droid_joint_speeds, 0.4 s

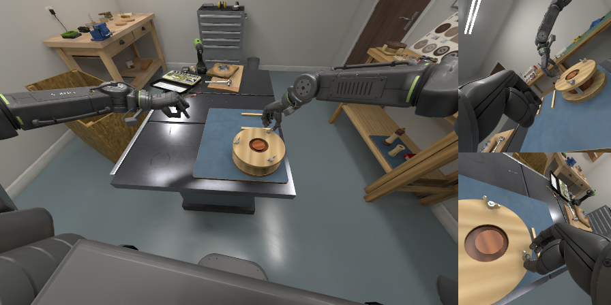R joints 114 23 -128 82 123 -37 -10, 593 -59 129, -6 -9 -99, 60 79 -11, 23, tips 12 22 105, 17 57 105, 3 57 105, -11 57 103, -23 59 92. L joints 121 69 -136 98 2 39 83, 528 238 185, 25 -52 -82, -35 75 -57, 0, tips 17 -37 67, 15 -40 105, 5 -37 62, -8 -34 56, -19 -33 50. Torso joints 722. Base. Camera 129 15 517, 62 11 -78, 18 -98 0

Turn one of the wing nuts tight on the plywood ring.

[0.48, 0.14, -0.26, 0.92, -0.83, 0.25, 1.54, 0.72, 0.000, 0.000, 0.000, 0.000, 0.000, 0.000, 0.000, 0.000, 0.000, 0.000, 0.000, 0.000, 0.000, 0.000, 0.000, 0.00, 0.00, 0.00, 0.00, 0.00, 0.00, 0.00, 1.00, 0.000, 0.000, 0.000, 0.000, 0.000, 0.000, 0.000, 0.000, 0.000, 0.000, 0.000, 0.000, 0.000, 0.000, 0.000, -0.002, 0.000, 0.000, 0.000]
